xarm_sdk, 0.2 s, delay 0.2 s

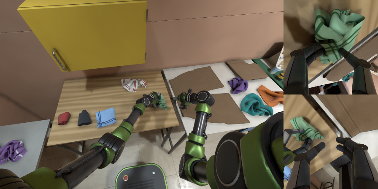R 504 -337 907, 25 4 -97, -59 -78 -19, 28, tips 0 -23 146, 12 22 147, -12 22 147. L 607 -223 811, 19 -45 -87, 71 -55 44, 39, tips 0 29 145, 12 -28 146, -12 -27 146. Base. Head -9 54. Camera 105 -13 1654, 57 -9 -82, -15 -99 0
right.set_servo_cartesian([504.4, -336.6, 907.3, -169.2, -10.0, -38.9])
right.set_gripper_position(187)
right.move_thumb(0.0, -22.9, 145.8)
right.move_index(11.5, 21.7, 146.9)
right.move_middle(-11.5, 22.0, 146.8)
left.set_servo_cartesian([606.6, -223.3, 810.7, 153.1, 12.3, 45.8])
left.set_gripper_position(265)
left.move_thumb(0.0, 29.0, 145.3)
left.move_index(11.5, -27.6, 146.5)
left.move_middle(-11.5, -27.4, 146.3)
base.move(0.0, 0.0, 0.0)
head.move(-8.7, 54.5)

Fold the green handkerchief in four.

right.set_gripper_position(188)
right.move_thumb(0.0, -22.6, 145.8)
right.move_index(11.5, 21.5, 146.9)
right.move_middle(-11.5, 22.1, 146.8)
left.set_servo_cartesian([614.0, -224.1, 810.5, 153.0, 12.2, 45.8])
left.set_gripper_position(267)
left.move_thumb(0.0, 29.1, 145.3)
left.move_index(11.5, -27.8, 146.5)
left.move_middle(-11.5, -26.7, 146.2)
base.move(0.0, -0.1, 0.0)
head.move(-8.7, 54.4)
